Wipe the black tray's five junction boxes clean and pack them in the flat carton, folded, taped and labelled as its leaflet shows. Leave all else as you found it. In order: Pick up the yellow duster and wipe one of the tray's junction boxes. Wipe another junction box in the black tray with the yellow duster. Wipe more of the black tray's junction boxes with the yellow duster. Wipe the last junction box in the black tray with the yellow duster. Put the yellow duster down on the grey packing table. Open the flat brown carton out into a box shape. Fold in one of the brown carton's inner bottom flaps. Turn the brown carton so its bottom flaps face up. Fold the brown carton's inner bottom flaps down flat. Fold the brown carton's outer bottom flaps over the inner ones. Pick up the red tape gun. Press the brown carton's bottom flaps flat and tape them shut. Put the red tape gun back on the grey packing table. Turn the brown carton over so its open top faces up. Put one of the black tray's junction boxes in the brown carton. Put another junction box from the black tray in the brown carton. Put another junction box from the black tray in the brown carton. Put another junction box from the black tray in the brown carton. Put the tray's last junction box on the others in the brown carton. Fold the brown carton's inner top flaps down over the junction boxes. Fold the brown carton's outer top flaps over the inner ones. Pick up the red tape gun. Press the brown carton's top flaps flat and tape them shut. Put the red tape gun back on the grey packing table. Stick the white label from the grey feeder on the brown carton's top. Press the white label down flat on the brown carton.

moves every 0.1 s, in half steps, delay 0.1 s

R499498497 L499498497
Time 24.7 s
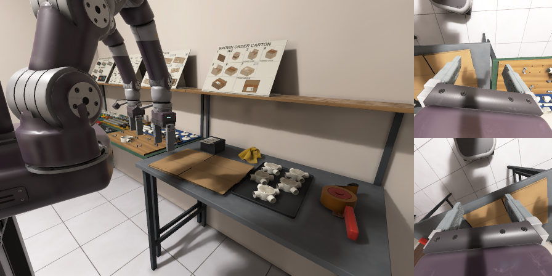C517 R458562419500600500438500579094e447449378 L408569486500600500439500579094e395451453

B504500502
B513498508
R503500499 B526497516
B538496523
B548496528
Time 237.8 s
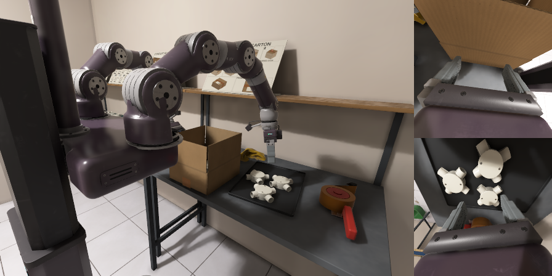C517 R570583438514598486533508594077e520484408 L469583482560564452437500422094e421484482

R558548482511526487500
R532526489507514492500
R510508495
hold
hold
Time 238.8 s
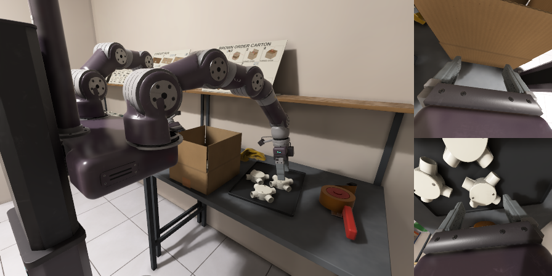C517 R582599435517598489550500587087e527502405 L469583482560564452437500422094e421484482

R501536498
R498528499
R498522499
R498512499
hold
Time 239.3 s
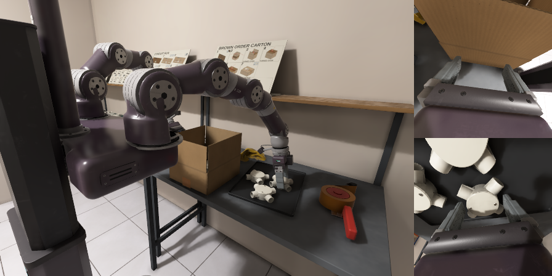C517 R582607435518598489551500586087e528511406 L469583482560564452437500422094e421484482

hold
hold
R497498497500500500460
R497498497500500500460
R499498497500500500490
R498498499500500500490
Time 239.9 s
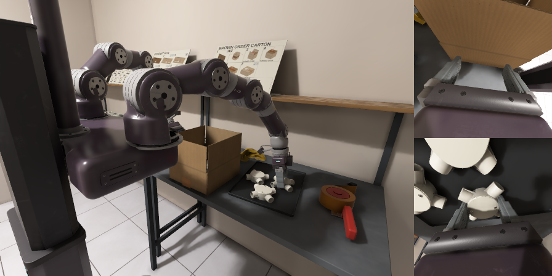C517 R582608435518598490550500586064e528511406 L469583482560564452437500422094e421484482

R498498499500500500490
R498498499500500500490
hold
R499498497
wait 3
R498466499
R497430501
R491400512499498497500
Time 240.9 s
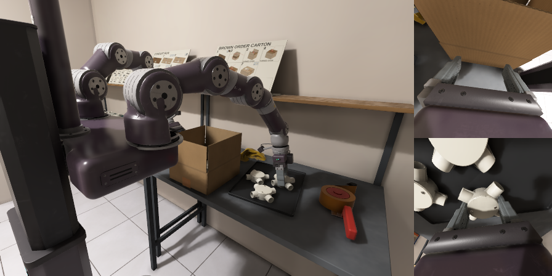C517 R583603435518598490550500586063e528509406 L469583482560564452437500422094e421484482

R483386521497496497500
R470380533494494493500
R459384540493492491500
R447390542494492489500
R440392539496492488500
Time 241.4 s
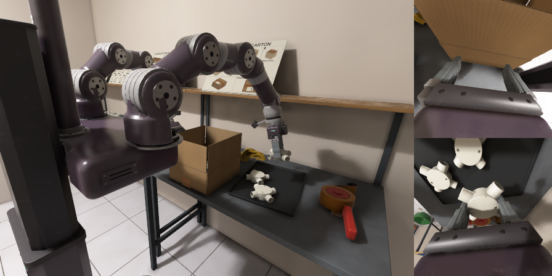C517 R575574443525596488546499589063e520485408 L469583482560564452437500422094e421484482

R426398530497494490500
R414408518498498493500
R398426504499506497500
R386448490500512504500
R378472479500518511500
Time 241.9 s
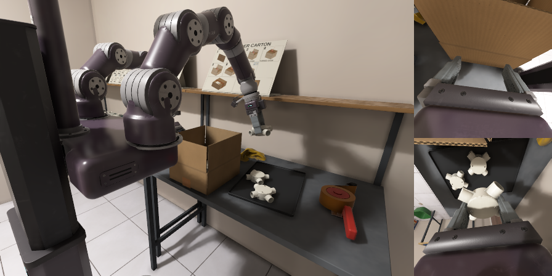C517 R553551448532594487545497589063e502464407 L469583482560564452437500422094e421484482

R372488470501522513500
R372496470501520513500
R371498474502518511500
R370498476503514510500
R374500477505510510500
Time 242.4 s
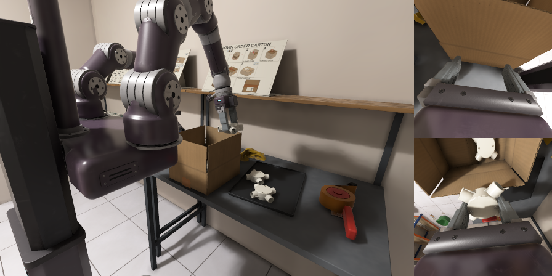C517 R519549442522596485560499580063e487452401 L469583482560564452437500422094e421484482

R393500476505506508500
R418502475504506506500
R455500483
R485500494
R498498499499500502500
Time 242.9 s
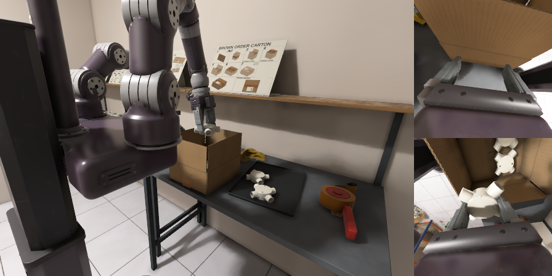C517 R498549437517598487563499577063e476447395 L469583482560564452437500422094e421484482

hold
R499502497
R499524497
R500550500
R500576500
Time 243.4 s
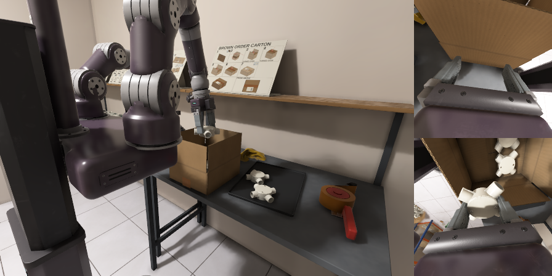C517 R498553437516598486563500577063e477448396 L469583482560564452437500422094e421484482

R501594498
R499602497
R499602497
R499600497
R499600497
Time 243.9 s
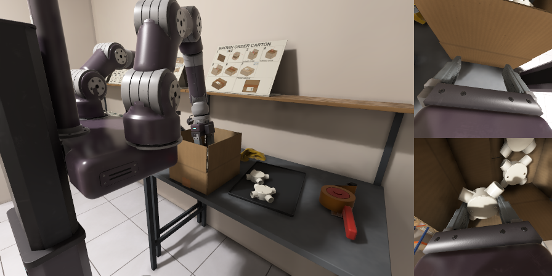C517 R498579438516598486564501577063e480462409 L469583483560564452437500422094e421484482

R500602496
R500596496
R499572497
R499546497
R499526497
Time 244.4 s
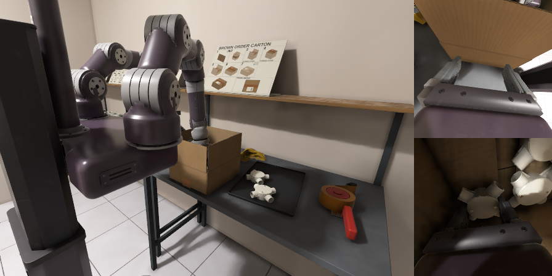C517 R498603438516598486563501577063e482482418 L469583483560564452437500422094e421484482

R499518497
hold
hold
R501498498
hold
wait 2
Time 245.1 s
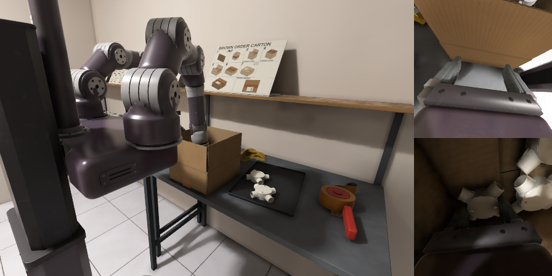C517 R498606438516598487563500577063e482486419 L469583483560564452437500422094e421484482

R501500498
hold
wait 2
R501498498500500500514
R501498498500500500510
hold
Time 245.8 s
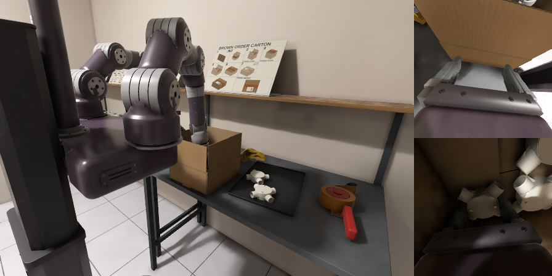C517 R498607438516598487563500577077e482486420 L469583483560564452437500422094e421484482

hold
hold
hold
R501468498500500500503
R502432501
R501400503
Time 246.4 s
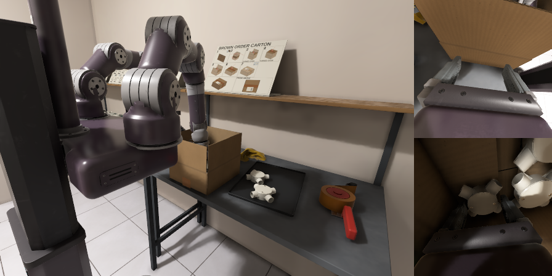C517 R499602438516598487563500577076e482484419 L469583483560564452437500422094e421484482

R500382500500500500500
R500372500
R499370497
R500372496
R501374496497498501500
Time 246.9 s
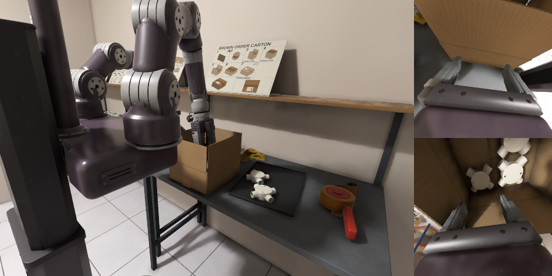C517 R498570438517598488563499578076e479460407 L469583483560564452437500422094e421484482

R513384499496494505500
R528404500497486507500
R551444502498476512500
R568480502498468516500
R579502500500464517500
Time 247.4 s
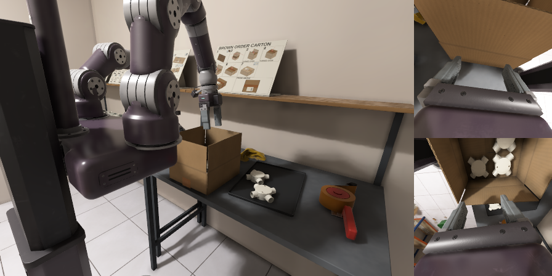C517 R506547439511599489552504585076e480447395 L469583482560564452437500422094e421484482

R583510496505462515500
R586516493506462511500
R589524491507460509500
R590546494507456505500
R591568498506452502500
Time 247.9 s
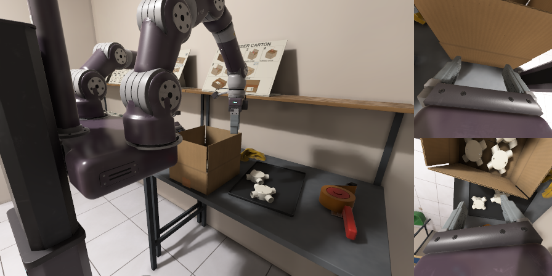C517 R529552438502600495517505598076e494452396 L469583482560564452437500422094e421484482

R583588502504450500500
R571602504506448496500
R561606508507442492500
R554600516511438489500
R544584525514434486500
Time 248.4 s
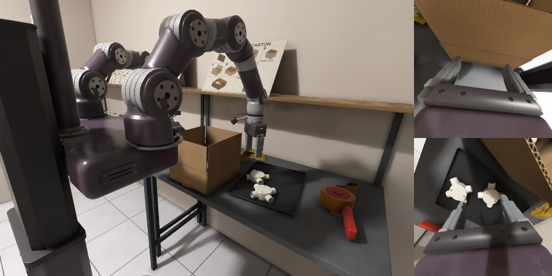C517 R549577440504600500468501595076e511470403 L469583482560564452437500422094e421484482

R535566533515434482500
R526546532513444482500
R520532525510456485500
R510516512506476490500
R503504503504492495500
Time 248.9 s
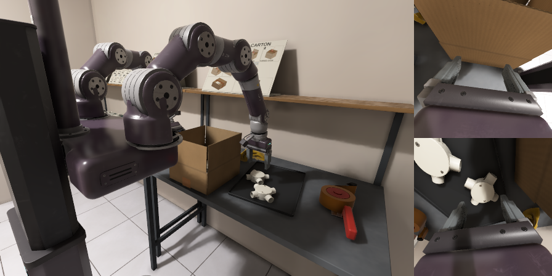C517 R557592448513598514426500568076e517484406 L469583482560564452437500422094e421484482

hold
R498498499
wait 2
R498498499
hold
R498498499
hold
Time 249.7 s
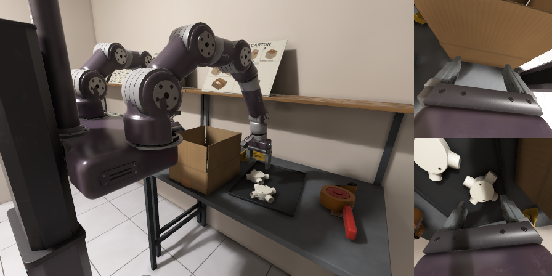C517 R557592448514598516426500567076e517484406 L469583482560564452437500422094e421484482

hold
R501514498500500500510
R503528499
R504538500
R504542500
R503542499
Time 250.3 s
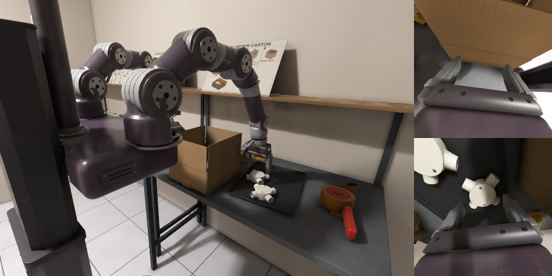C517 R558599448513598515426500567086e518489407 L469583482560564452437500422094e421484482

R501536498
R498528499
R498520499
R499510497
R499502497
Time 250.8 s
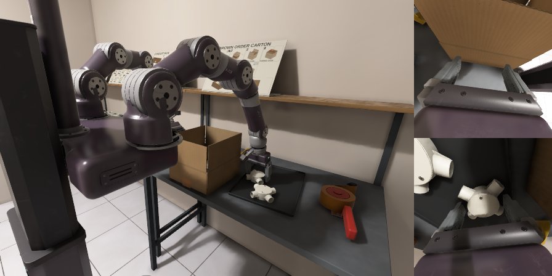C517 R558607449513598515426500567086e519497408 L469583482560564452437500422094e421484482

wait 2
R499498497500500500460
R501498498500500500460
R500498500500500500460
R498498499501500498460
R499498497501500498490
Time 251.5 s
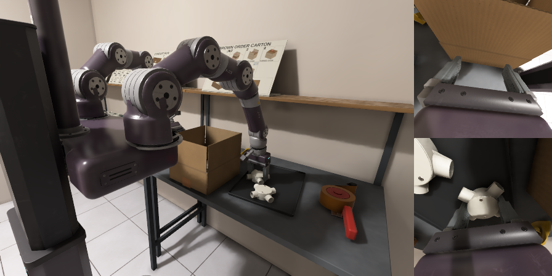C517 R559608448513598515426500567064e519498408 L469583482560564452437500422094e421484482

R499498497500500500490
R499500497500500500490
hold
hold
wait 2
R500466500500502500500
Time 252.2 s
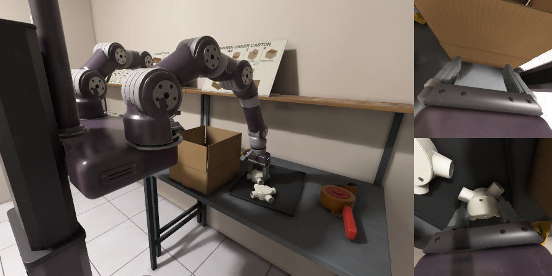C517 R558608448514598516426500567064e519497408 L469583482560564452437500422094e421484482

R498430499499500502500
R497396497497496503500
R491380490495492507500
R481372482496486511500
R471374476494480515500
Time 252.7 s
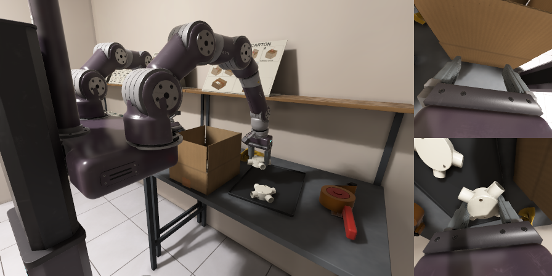C517 R557585447511598514423499564063e516482405 L469583482560564452437500422094e421484482

R459378473494474517500
R445382475495468518500
R427392483496458516500
R409408491497448514500
R396432503496438509500
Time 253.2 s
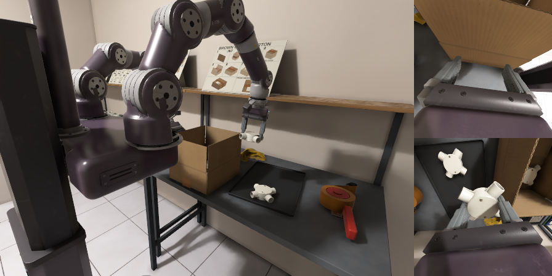C517 R542555442495599511408491538063e507459396 L469583482560564452437500422094e421484482

R389456511498430506500
R388478517499426504500
R389492522500426500500
R386498525504426500500
R381500525511426500500
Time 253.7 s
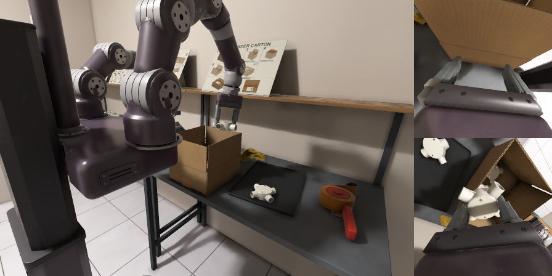C517 R513548446488599503404490475063e493450396 L469583483560564452437500422094e421484482

R376504527516430502500
R376506527521438502500
R391506520521450502500
R416504513518462503500
R453500505512478502500
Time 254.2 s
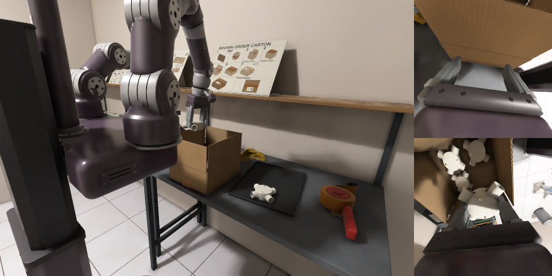C517 R483550453486598511432498427063e479448396 L469583483560564452437500422094e421484482

hold
hold
R501498498
hold
hold
R501524498
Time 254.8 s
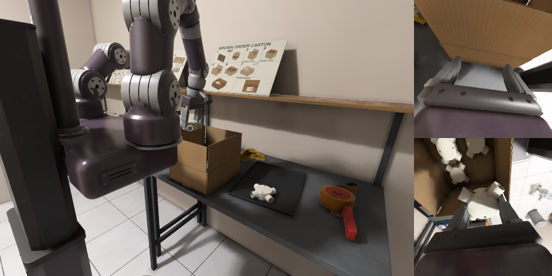C517 R479550453484598513437500423063e476447395 L469583483560564452437500422094e421484482

R501552498
R501578498
R501594498
R501600498
R500600496
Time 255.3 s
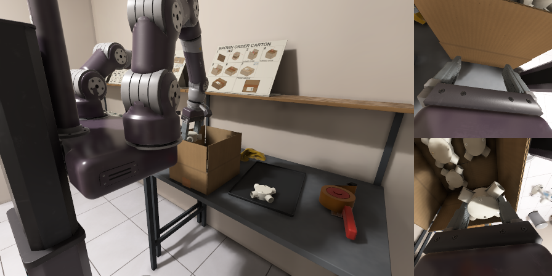C517 R479565454484598513437500422063e478456403 L469583483560564452437500422094e421484482

R500600496
R501602496
R501602496
R501596496
R500572496
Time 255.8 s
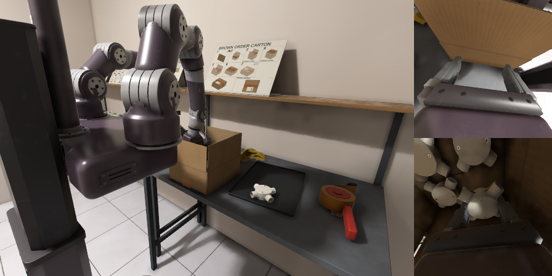C517 R480593454484598512437499422063e481476414 L469583483560564452437500422094e421484482

R500546496
R500526496
R499518497
R501508498
hold
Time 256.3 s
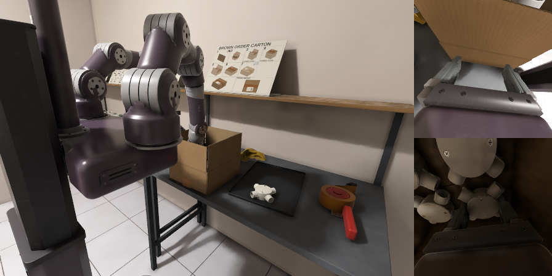C517 R479606453484598513437500423063e482487417 L469583482560564452437500422094e421484482

hold
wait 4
R501498496
hold
hold
hold
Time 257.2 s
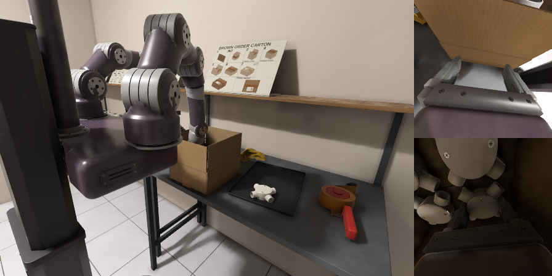C517 R480607453484598513437500423063e482487417 L469583483560564452437500422094e421484482

R499500497500500500514
R501500498500500500510
R501498498
hold
hold
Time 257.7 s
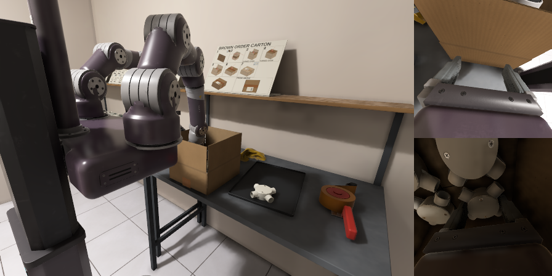C517 R480607453484598513437500423073e482487417 L469583483560564452437500422094e421484482

hold
R500468500500500500503
R500434500
R500404500
R498386499499500502500
R498378499
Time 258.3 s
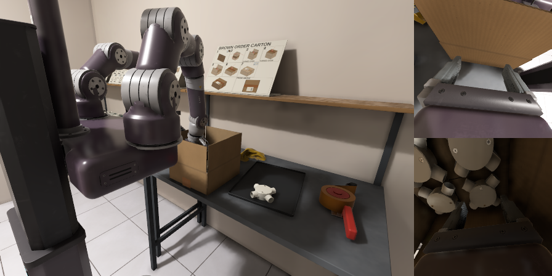C517 R480594454484598514437501423076e481477414 L469583483560564452437500422094e421484482

R501376498
R501376498
R501378496
R516386493496504500500
R534400490494514500500
